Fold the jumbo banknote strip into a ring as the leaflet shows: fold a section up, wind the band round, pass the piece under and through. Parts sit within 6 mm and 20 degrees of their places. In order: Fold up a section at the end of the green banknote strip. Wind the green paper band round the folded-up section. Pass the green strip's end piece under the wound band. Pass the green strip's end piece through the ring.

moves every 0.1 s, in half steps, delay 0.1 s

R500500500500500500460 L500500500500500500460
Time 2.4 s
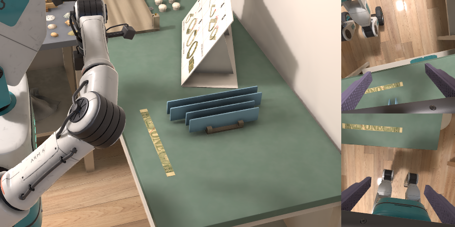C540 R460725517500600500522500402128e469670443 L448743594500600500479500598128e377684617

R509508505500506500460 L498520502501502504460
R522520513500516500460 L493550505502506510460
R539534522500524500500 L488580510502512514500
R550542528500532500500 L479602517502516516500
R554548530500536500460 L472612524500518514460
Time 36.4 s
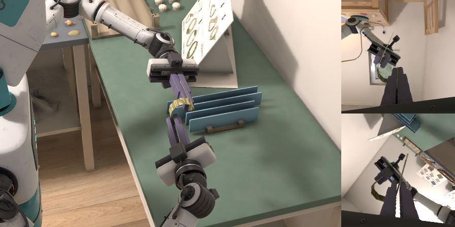C540 R506731515483501599412545484008e471767403 L516725521526502403595519526001e431702612

R504518501495500517500 L498504500496500516500e502506502
R502512500498500510500 L500502500
hold
hold
R500500500
R500500500501500496500 L500500500500500502500
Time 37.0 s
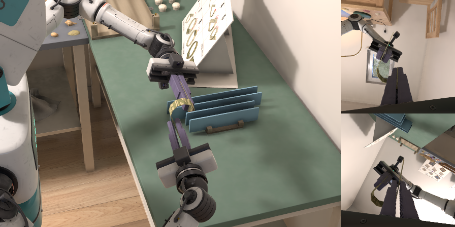C540 R507733515483501599408536484008e470767403 L516726521526502403593526525001e431703613

R496500499503498478500 L500500500499502506500
R494498501506498460500 L498500500498502510500
R500496502510500447500 L498502500498500510500
R504496501511500439500 L500502500497500508500
R508496501510500437500 L500502500497500506500
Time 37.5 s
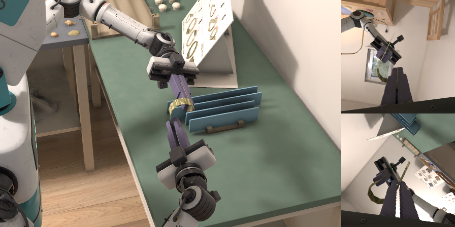C540 R506733515483501598425565486008e470769405 L515726521525502403591532524001e431702612

R508496503510500435500 L500502500499500506500e497508504
R506492501513500425500 L498502500498500510500e497512506
R504490501514500423500 L500502502498500512500e497508504
R504492501507500455500 L500502500498500512500
R498496500499498496500 L498502500496500512500
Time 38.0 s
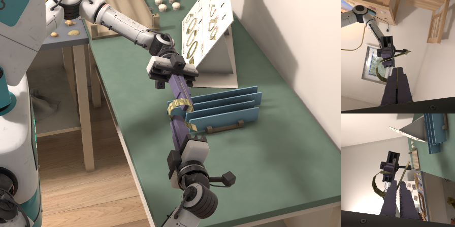C540 R508731516484502599481598495008e471771410 L515726521525502403588540524001e431704613

R496500499493500533500 L498502500497500510500
R496502499492500555500 L500502500499500508500
R496502499490498563500 L500502500499500506500
R498502498488498563500 L498502500499500506500
R500504498490500553500 L498502500498500510500
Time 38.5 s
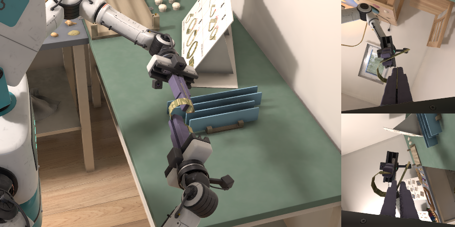C540 R507731516482502598444582488008e471769407 L515727521525502403585548523001e431704613

R502508498492502541500 L498500500498500512500
R509512497494500527500 L498502500498500512500
R510516500498500516500 L498502500496500512500
R506510503499500508500
L500502500500500502500
